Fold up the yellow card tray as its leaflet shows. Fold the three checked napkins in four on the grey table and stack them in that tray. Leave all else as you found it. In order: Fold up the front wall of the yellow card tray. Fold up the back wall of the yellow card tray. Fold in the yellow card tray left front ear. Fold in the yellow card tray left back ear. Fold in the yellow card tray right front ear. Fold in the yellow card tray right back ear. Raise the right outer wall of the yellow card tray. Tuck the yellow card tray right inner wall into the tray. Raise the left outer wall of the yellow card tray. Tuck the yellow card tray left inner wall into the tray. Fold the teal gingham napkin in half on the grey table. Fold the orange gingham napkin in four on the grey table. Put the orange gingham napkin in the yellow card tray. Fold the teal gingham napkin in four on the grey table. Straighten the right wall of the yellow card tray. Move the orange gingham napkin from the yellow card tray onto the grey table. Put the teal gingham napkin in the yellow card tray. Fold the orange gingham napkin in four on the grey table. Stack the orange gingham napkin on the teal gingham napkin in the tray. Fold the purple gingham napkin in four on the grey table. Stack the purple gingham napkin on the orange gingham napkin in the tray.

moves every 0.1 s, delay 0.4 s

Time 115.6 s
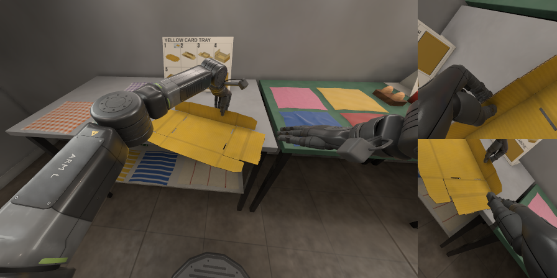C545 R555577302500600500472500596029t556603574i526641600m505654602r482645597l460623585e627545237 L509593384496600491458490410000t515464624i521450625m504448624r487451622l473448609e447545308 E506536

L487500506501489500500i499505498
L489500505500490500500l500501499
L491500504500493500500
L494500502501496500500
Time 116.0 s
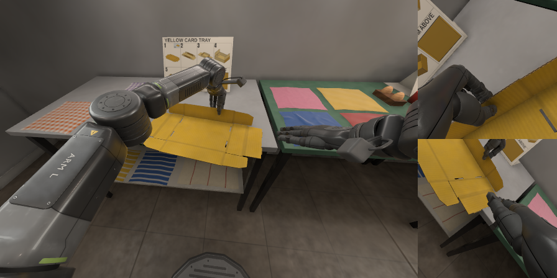C545 R555577302500600500472500596029t556603574i526641600m505654602r482645597l460623585e627545237 L504593386497600491473491404000t515464625i521451625m504449624r487451622l473448609e447544308 E506536

hold
hold
hold
L499500498500499500500
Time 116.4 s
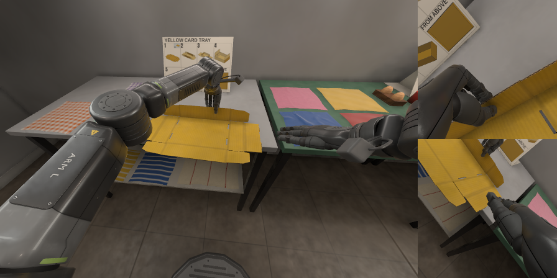C545 R555577302500600500472500596029t556603574i526641600m505654602r482645597l460623585e627545237 L501593389499600491485491402000t515465625i521452625m504449624r487451622l473448609e447544308 E506536

L497500497500498500500
L496500497500497500500
L496500497
L497500496500498500500
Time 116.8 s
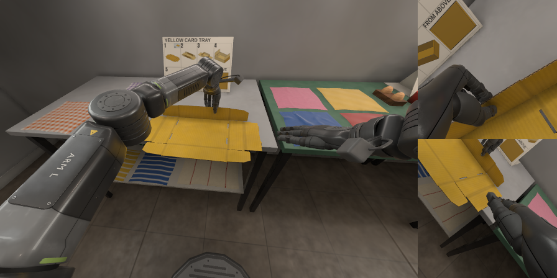C545 R555577302500600500472500596029t556603574i526641600m505654602r482645597l460623585e627545237 L500593389499600491487491401000t515465625i521452625m504449624r487451622l473448609e447544308 E506536

L497500496500498500500
L497500497500498500500
hold
hold
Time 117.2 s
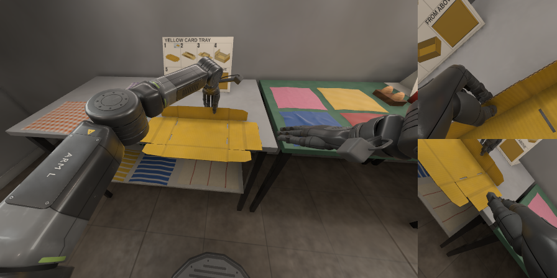C545 R555577302500600500472500596029t556603574i526641600m505654602r482645597l460623585e627545237 L499593388499600491490491401000t515465625i521452625m504449624r487451622l473448609e445544308 E506536

hold
Ri500499500 Lt501493498i500502500r501503499
Lt500499500i500499500r500501500
Lt500501500i500499500m500499500r500499500l500499500
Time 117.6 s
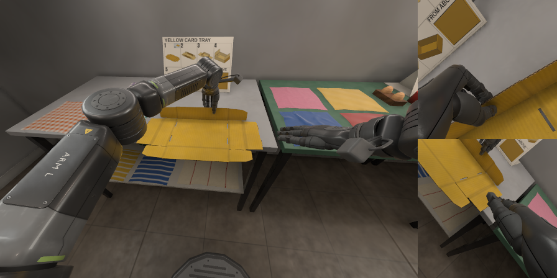C545 R555577302500600500472500596029t556603574i526641600m505654602r482645597l460623585e627545237 L498593388499600491492491401000t515465625i521452625m504449624r487451622l473448609e444543308 E506536

Ri501505494 Lt500502500i500499500m500498500r500498500l500498500
Lt500502499i500498500m500497500r500497500l500497500
Lt500503499i500497500m500496500r500497500l500496500
Lt500507500i500486501m500491501r500490499l500492500
Ri500503496 Lt500511500i500485501m500486501r500485500l500486501
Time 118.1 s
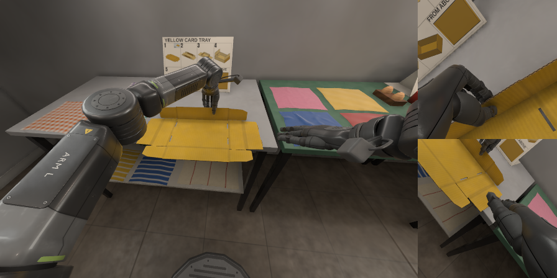C545 R555577302500600500472500596027t556603574i526638604m505654602r482645597l460623585e627545237 L498593388499600491492491401002t515466625i521450625m504448624r487450622l473448609e444543308 E506536

Lt500515500i500484500m500483501r501482500l498482501
L499499499t500510500i500486500m500487501r501488500l499486500
Lt500504500r500490499l500490500
Li500495500
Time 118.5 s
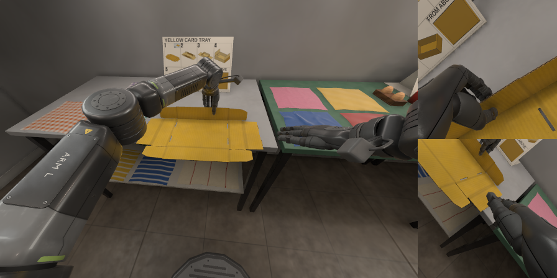C545 R555577302500600500472500596029t556603574i527640601m505654602r482645597l460623585e627545237 L499593388499600491492491401015t515471624i521442626m504441624r487443622l473441609e444543308 E506536

Lm500499500r500497500
hold
hold
hold
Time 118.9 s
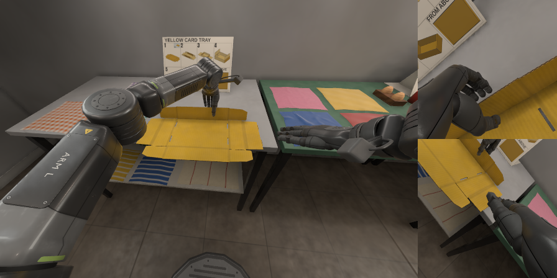C545 R555577302500600500472500596029t556603574i526640601m505654602r482645597l460623585e627545237 L498593388499600491492491401042t515482624i521425626m504426625r487426621l472423609e444543308 E506536

L499496499
L499492500
L499487500
L500484500e506491498
L500482501
L499481501
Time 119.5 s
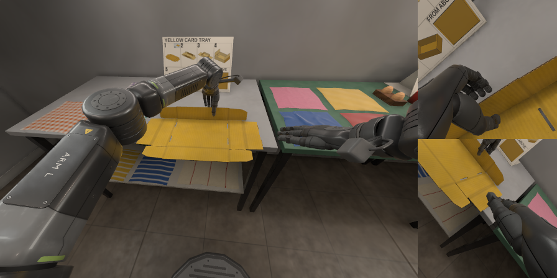C545 R555577302500600500472500596029t556603574i526640601m505654602r482645597l460623585e627545237 L499593388499600491492491401042t515482624i521425626m504425625r488424622l473422610e444543308 E506536

L499485500
L498489500
L499494500
hold
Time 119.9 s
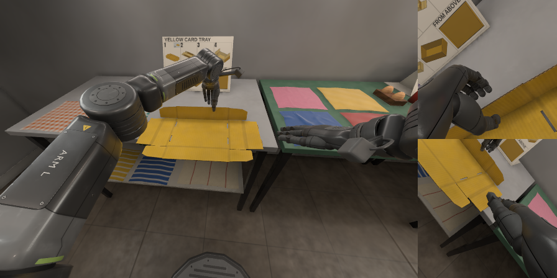C545 R555577302500600500472500596029t556603574i526640601m505654602r482645597l460623585e627545237 L499586388499600491492491401042t515482624i521425626m504425625r488424622l473422610e446540307 E506536

hold
hold
R494499498 L496499496501503500500t500494500i500506500m500505500r500505500l500503500
R488500496 L493498494501506499500
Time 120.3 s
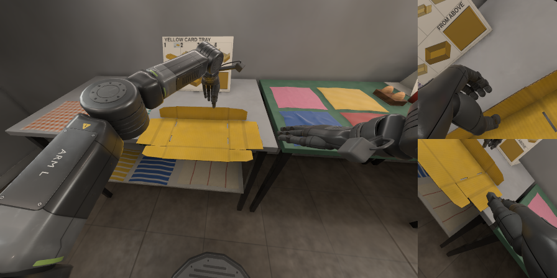C545 R555577302500600500472500596029t556603574i526641601m505654602r482645597l460623585e627545237 L499583389499600491492491401042t515482624i521425626m504425625r488424622l473422610e448538307 E506536

R481501495 L489498491501510499500i500507500m500505500r500505500l500503500
R476502494 L487498488501513499500t500495500i500507500m500505500r500505500l500503500
R473503493 L486498486501516499500t500496500i500507500m500505500r500505500l500504500
R472503493 L485498486501517499500t500496500i500507500m500505500r500505500
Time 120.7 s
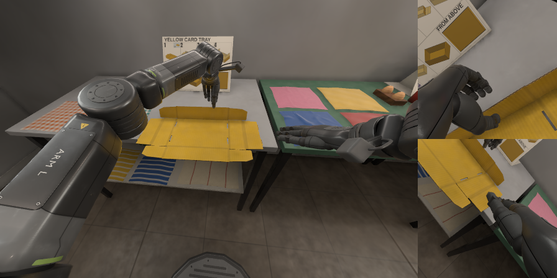C545 R554577302500600500473500596029t556603574i526641601m505654602r482645597l460623585e626545237 L498583388499600492490492401037t515479624i521428626m504428625r488427622l473424610e446538307 E506536

R471503493500499500500 L485498485501517499500t500496500i500507500m500505500r500505500l500504500
R471503493 L485498485502517499500t500496500i500507500m500505500r500505500l500505500e469502496
R470503492 L485498485502517499500t500496500i500507499m500505500r500505500e471502495
R470503492 L485498486501517499500t500496500i500507499m500505500r500505500l500506500e475503495
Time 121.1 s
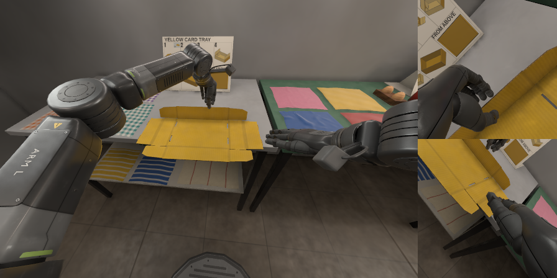C545 R545578300500600500473500596029t556603574i526641601m505654602r482645597l460623585e624544245 L494583384499600493471493404023t515473624i521437626m504434625r488433622l473428610e434538307 E506536

R471504492 L485498486501517498500t500495500i500506500m500505500r500505500l500506500
R471503493e479492528 L485498486501517498500t500495500m500505500r500505500l500506500
R471503493e476492528 L484499485501517499500t500495500m500505500r500505500l500506500
R471503493e474491527 L485498485501517499500t500495500m500505500r500505500l500506500
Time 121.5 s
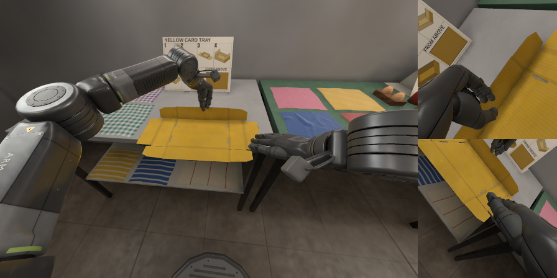C545 R534580297500600500472500596029t556603574i526641601m505654602r482645597l460623585e619542256 L488583379498600497450496414012t515469624i521445626m504440625r488439622l473433610e421539306 E506536

R471504492500499500500e473496527 L486499486501517499500t500495500m500504500r500504500l500506500
R471503492e470496526 L486499486501517499500t500495500l500506499
R472504493e470497524 L487503487501517500500t500496499i500502499m500501499
R472506494e469498523 L489504488501517500500t500493497i500504498m500502499
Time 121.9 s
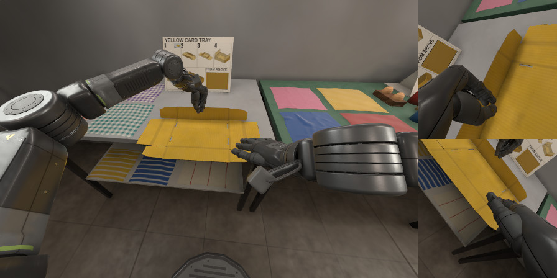C545 R522582295500600500472500596029t556603574i526641601m505654602r482645597l460623585e610539267 L482582373499600498431498428000t515463625i521450626m504446626r488446622l473441610e411542303 E506536

R472508494e468500522 L490507489500517500500
R473511494e468502520 L491509490499517500500t500496499i500503499
R474511495 L491508490499517500500
R475512495 L491508490500518500500
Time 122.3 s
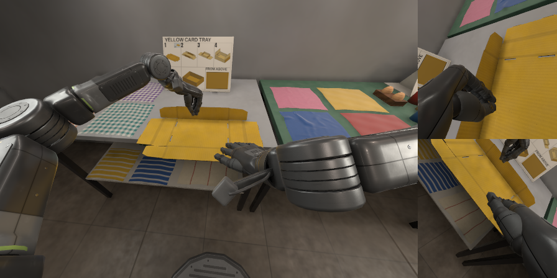C545 R511583292500600500471500596029t556603574i526641600m505654602r482645597l460623585e598537278 L477583368500600501416500446000t515460625i521449626m504449625r488449622l473447609e404545301 E506536

R475513495 L490509490500517500500i499503499
R475513496 L491510490500517500500
R476512496 L493514492500514500500
R479511496 L496519494500510500500
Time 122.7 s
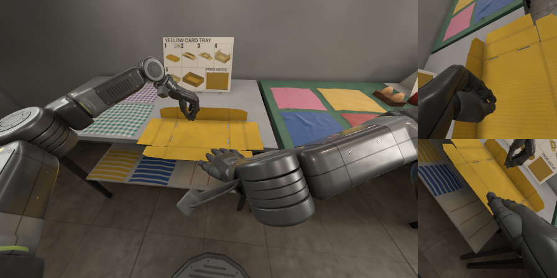C545 R500588291500600500471501596029t556603574i526641600m505654602r482645597l460623585e586537286 L473587365500600500405500468000t515459624i522449626m504450625r488449622l473447609e402549300 E506536

R483509496 L499519496
R488506497 L500516497
R494503498 L501510498
L501503499
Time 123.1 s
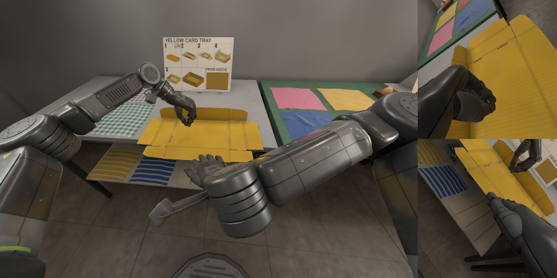C545 R491593289500600499471501596029t556603574i526641600m505654602r482645597l460623585e573540292 L470591362500600500401500487000t515459624i521449626m504450625r488449622l473447609e402553300 E506536

hold
R501499499
hold
hold
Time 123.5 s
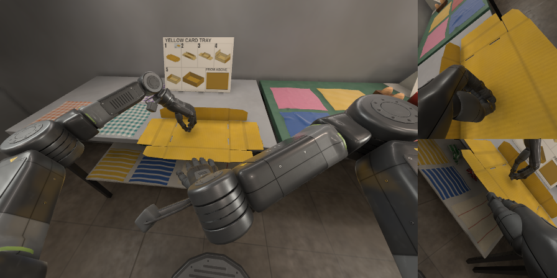C545 R486596289500600500471500596029t556603574i526641600m505654602r482645597l460623585e566542294 L470598361500600500400500491000t515459624i521449626m504450625r488449622l473447609e401557299 E506536

Ri500499500
R502499498 L502499499
hold
Ri501505494
L501498499
hold
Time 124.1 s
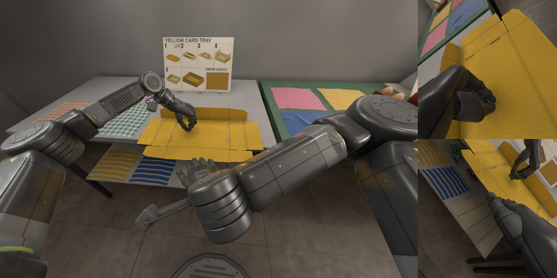C545 R486596289500600500471500596029t556603574i526641600m505654602r482645597l460623585e566542294 L470598361500600500400500491000t515459624i521449626m504450625r488449622l473447609e401557299 E506536

hold
Ri500503496 L501500499
L501501499
L501503499
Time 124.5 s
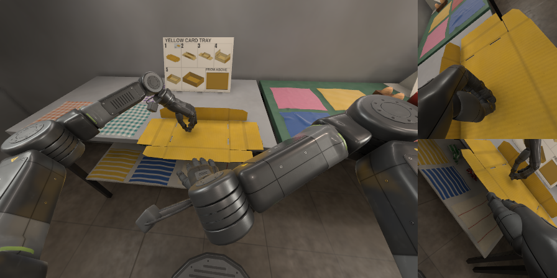C545 R486596288500600500471500596028t556603574i527640602m505654602r482645597l460623585e567542294 L470598361500600500400500491000t515459624i521449626m504450625r488449622l473447609e401557300 E506536

L501503499
L501503498
L500503498
L500503499
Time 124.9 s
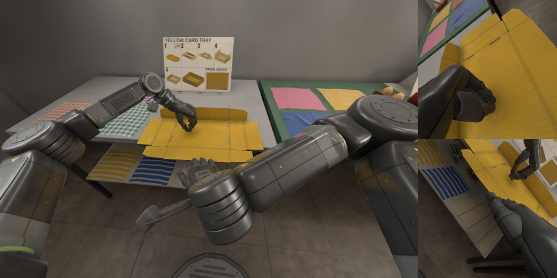C545 R486596288500600500471500596029t556603574i526640601m505654602r482645597l460623585e567542294 L470599361500600500400500491000t515459624i521449626m504450625r488449622l473447609e402557300 E506536

L501503499
L501502499
L501503499t501494498i500504499
L501499499t502489496i500507497m500502499
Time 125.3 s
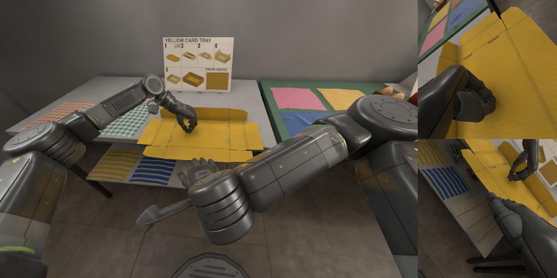C545 R486596288500600500471500596029t556603574i526640601m505654602r482645597l460623585e567542294 L470601361500600500400500491000t515459624i521449626m504450625r488449622l473447609e401558299 E506536

Lt502488495i499508497m500503499
hold
hold
Li500507497
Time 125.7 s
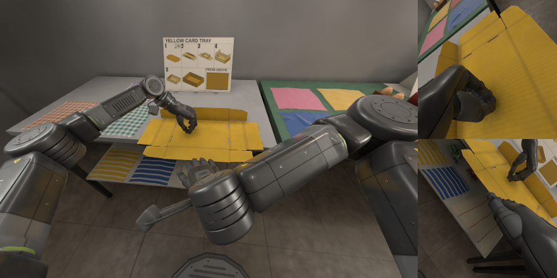C545 R486596289500600500471500596029t556603574i526640601m505654602r482645597l460623585e567542294 L470601361500600500400500491000t515459624i521449626m504450625r488449622l473447609e401559300 E506536

Lt502490496i500507497
L501500499t501498499i500502499m500500499
L501502499t500499500m500500499
L501505499t500499499i500501500m500499500
L501508499t501494498i500503499m500501500
L500510499t501489496i499506498m500503499
L500511499
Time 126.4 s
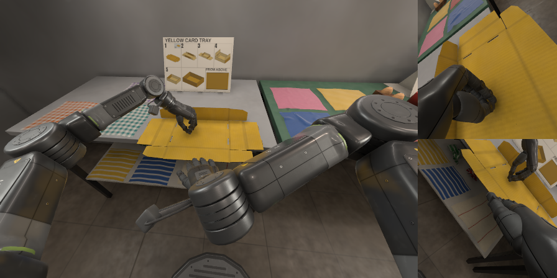C545 R486596288500600500471500596029t556603574i526641601m505654602r482645597l460623585e567542294 L470601361500600500400500491000t515458623i522450625m504451625r488449622l473447609e401559299 E506536

L500512499t501488496
L500513499t502488496i499506497
hold
hold
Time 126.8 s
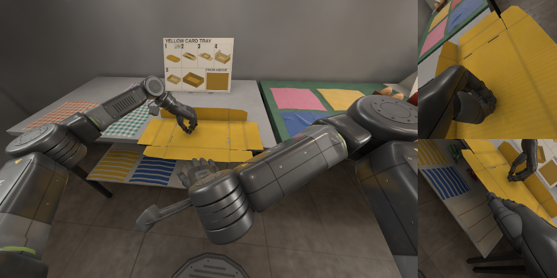C545 R486597289500600500471500596029t556603574i526641601m505654602r482645597l460623585e567542294 L470601362501600501400501491000t515459624i522450625m504451625r488449622l473447609e402559300 E506536

R500505500 L500514500
R500511500
R499519500
R499524500
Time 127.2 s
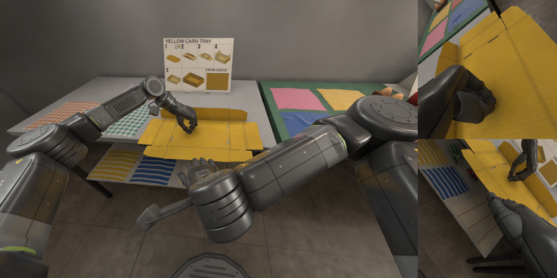C545 R486597289500600500471500596029t556603574i526641601m505654602r482645597l460623585e567543295 L470602362501600501400501491000t514458623i521450625m504451624r488449622l473447609e402560301 E506536

R498529500
R498532500
R498532500e494518501
R498531503e496516501
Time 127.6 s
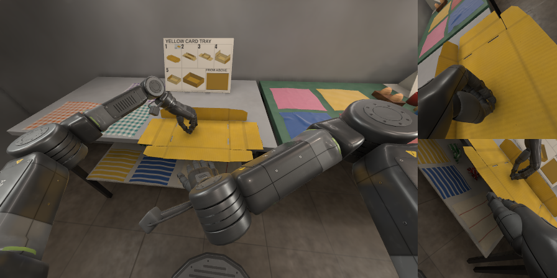C545 R486601289500600500471500596029t556603574i526641601m505654602r482645597l460623585e566545295 L470602362501600501400501491000t514458623i521450625m504451624r488449622l473447609e402560301 E506536

R500522513
R502513524
R503503530
R503499528
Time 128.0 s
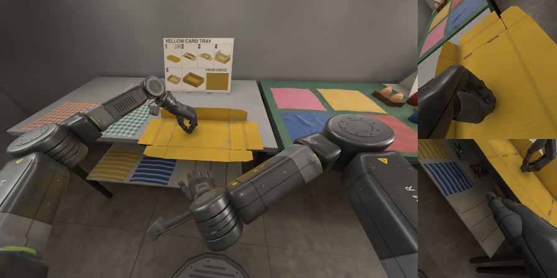C545 R484613289500600500471501596029t556603574i526641601m505654602r482645597l460623585e564554296 L470602362501600500400501491000t514458623i521450625m504451624r488449622l473447609e402560301 E506536

R502493518
R502489509e504490499
R501491503
hold
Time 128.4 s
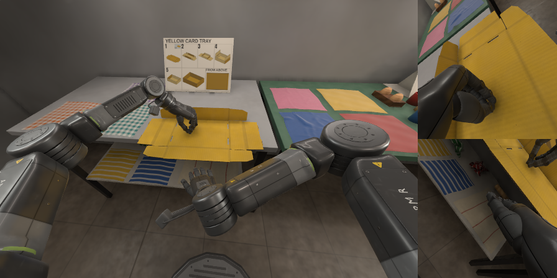C545 R485620296500600500471500596029t556603574i526641601m505654602r482645597l460623585e566556295 L470601362501600500400501491000t514458623i521450625m504451624r488449622l473447609e402560301 E506536

hold
hold
hold
R501500501
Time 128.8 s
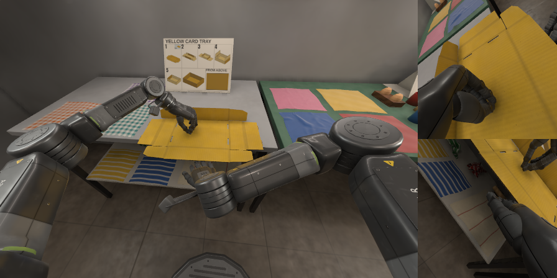C545 R485617301500600500471500596029t556603574i526641600m505654602r482645597l460623585e569554295 L470602362501600500400501491000t514458623i521450625m504451624r488449622l473447609e402560301 E506536

R501500502
hold
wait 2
R501497504
R501493506
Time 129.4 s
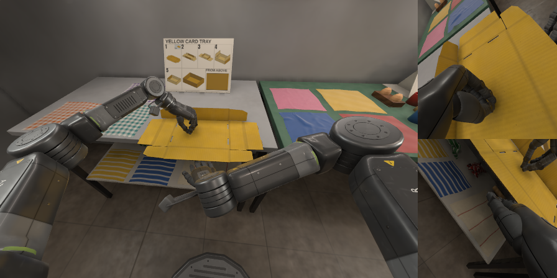C545 R485617301500600500471500596029t556603574i526641600m505654602r482645597l460623585e569554295 L470602362501600501400501491000t514458623i521450625m504451624r488449622l473447609e402560301 E506536

R501490505
R501489501l500500501
R501489499i500499500
R501488499r500502497l499500500
R501488500
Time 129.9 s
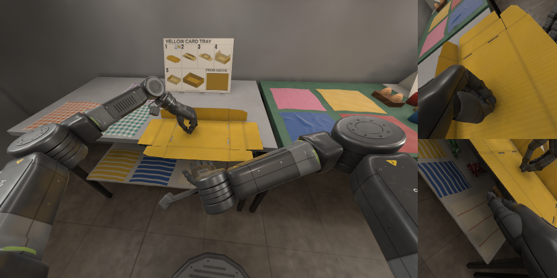C545 R485616302500600499471501596029t556603574i526641600m505654602r483644599l461623585e569553295 L470602362501600501400501491000t514458623i521450625m504451624r488449622l473447609e402560301 E506536

R500488500i501505494
R500488501r499505494l500499500
R500487502l501499500
R501487503i500504495m499501499l500502497
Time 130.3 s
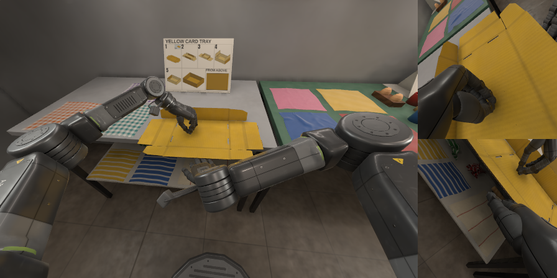C545 R485612302500600499471501596027t556603574i526638604m505653602r483641601l460622586e569551295 L470602362501600501400501491000t514458623i521450625m504451624r488449622l473447609e402560301 E506536

R501487504r498506493e500489499
R501488505m499501498r498506493l499504495
R501488506r498506492 L499514498
R501489506r498507492
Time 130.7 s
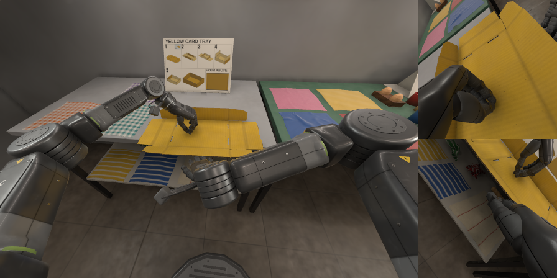C545 R485608302500600498471502596028t556603574i527640601m505653603r483641601l461619590e570549295 L470602362501600501400501491000t514458623i521450625m504451624r488449622l473447609e402560301 E506536

R501489507
R501490508
R501490508r499507492
R501491509m500500499
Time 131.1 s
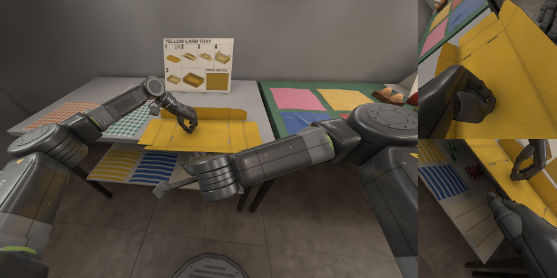C545 R485604303500600498471502596028t556603574i526641600m504652603r483642599l461620589e570546294 L471602362501600501400501491000t514458623i521450625m504451624r488449622l473447609e402560301 E506536

R501491510
R501492511m501500500r499504494
R501493511m500500501r498507490
R501495512r498508489
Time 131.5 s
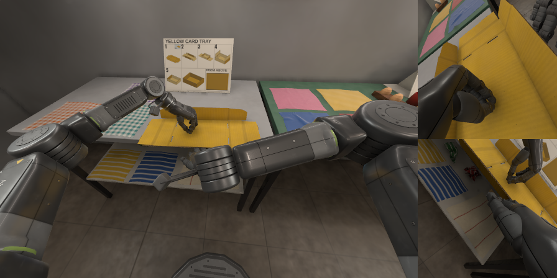C545 R485601305500600498471502596029t556603574i526641600m504653602r483644599l461620589e571544294 L471602362501600501400501491000t514458623i521450625m504451624r488449622l473447609e402560301 E506536

R501496512m500500501r498509487
R502497513m500501499
R502498512r498508488
R502499512r498508488
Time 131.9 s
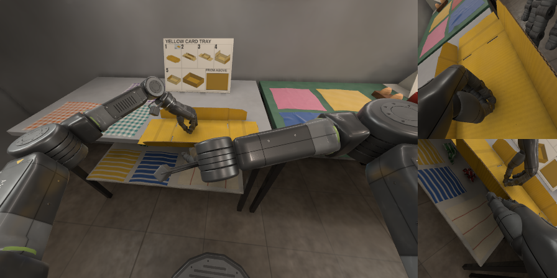C545 R486599309500600498471502596028t556603574i526641600m504652603r483643601l461620588e572543294 L470602362501600501400501491000t514458623i521450625m504451624r488449622l473447609e402560301 E506536

R501500512r497507488
R501502512m500502498r497507488
R501502511r497506489e500499500
Rr498503493
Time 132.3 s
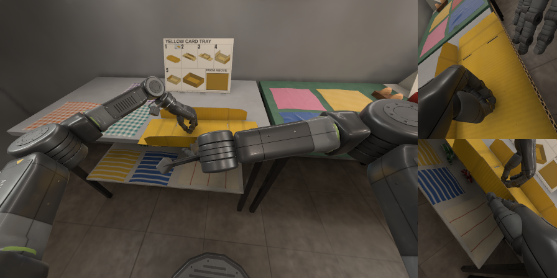C545 R486599312500600499471501596028t556603574i526641600m505652603r483645598l461620588e573544293 L470602362501600501400501491000t514458623i521450625m504451624r488449622l473447609e402560301 E506536

R501501504r498502493
Rm499503496
Rm499503496r499502493
Rr500502494
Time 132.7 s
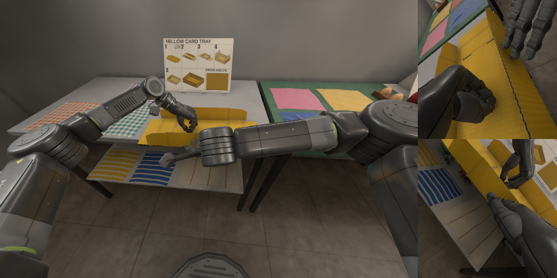C545 R486599316500600500471500596028t556603574i526641600m505652604r482648593l461621588e573544293 L470602362501600501400501491000t514458623i521450625m504451624r488449622l473447609e402560301 E506536

R501502502i500499500r500501498
R501503503r501500501
R501505505m498504496r501497508
R501505506i501505494r501496509
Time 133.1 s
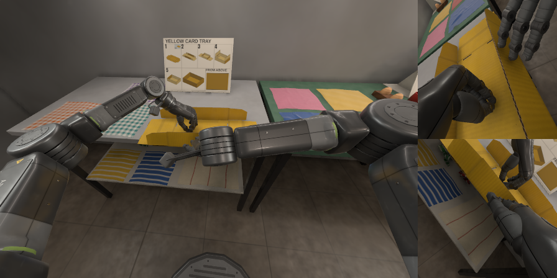C545 R486599317500600500471500596028t556603574i526641600m505652603r480650588l461621588e573543293 L470602362501600501400501491000t514458623i521450625m504451624r488449622l473447609e402560301 E506536

R501505506m498504496
R501504506m498504495r501497505
R501505506r501498503
R501505506m498504495l500499501
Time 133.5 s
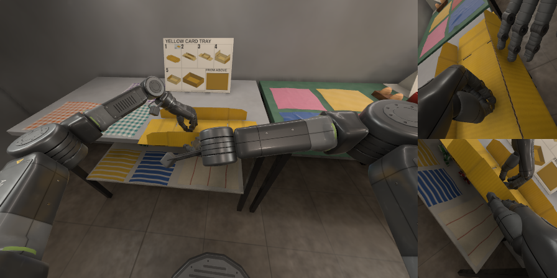C545 R486600317500600501471499596027t556603574i526637604m505653603r481649590l461621588e573544293 L470602362501600501400501491000t514458623i521450625m504451624r488449622l473447609e402560301 E506536

R501505506l500502497
R501504505i500503496
R501504504
R501504503m498502497
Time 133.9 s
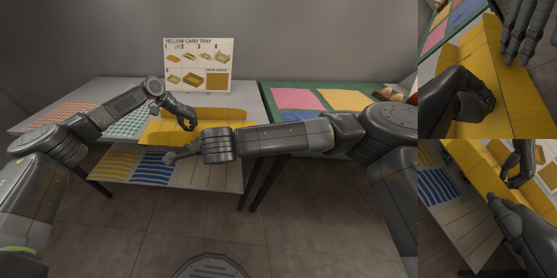C545 R486601319500600501470499596029t556603574i527640601m505655601r482645597l461621588e573545293 L470602362501600501400501491000t514458623i521450625m504451624r488449622l473447609e402560301 E506536

hold
Rm498501497l499502497
Rm498501498
Rm498498501 L499515498
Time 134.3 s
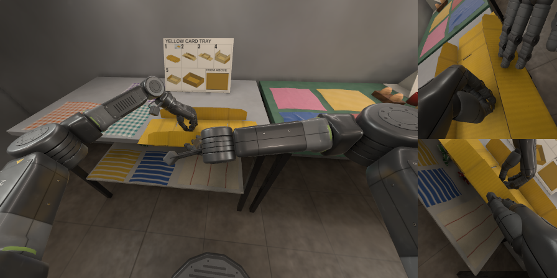C545 R486602321500600501470499596030t556603574i526640601m505656599r482645597l461621588e573546293 L470602362501600501400501491000t514458623i521450625m504451624r488449622l473447609e402560301 E506536

Rm498498502
Rm498497503
hold
hold
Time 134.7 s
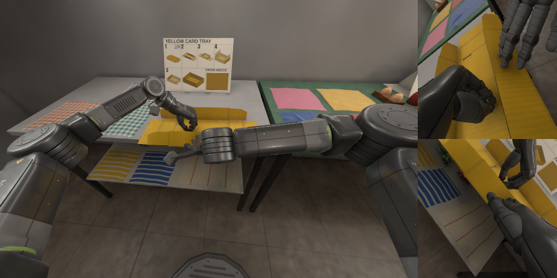C545 R486602321500600502470498596030t556603574i526641601m505656598r482645597l461620588e573546294 L470602363501600501400501491000t514458623i521450625m504451624r488449622l473447609e402560301 E506536

Rm498498503
Rm498497504
hold
Rm498497504
Rm498497505
Rm497497504
Rm497496505
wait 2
Rm498496504
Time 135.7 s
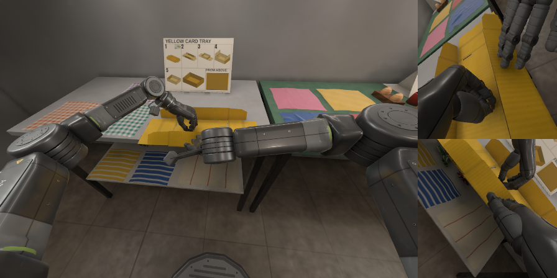C545 R486602321500600502470498595030t556603574i526641601m504655600r482645597l461620588e573546294 L470602362501600501400501491000t514458623i521450625m504451624r488449622l473447609e402560301 E506536

hold
Rm498495505
hold
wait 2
R502504500m498495506
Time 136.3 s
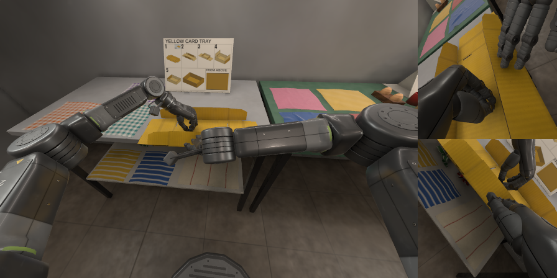C545 R486602321500600502470498595029t556603574i526641601m504655600r482645597l461621588e573546293 L470602362501600501400501491000t514458623i521450625m504451624r488449622l473447609e402560301 E506536

hold
Rm498494506
hold
Rm498494506
Rm498494506
Rm498494507
Rl500499501
Rl500502497
hold
Rm498495505
R502503500
R502501499
R502499497
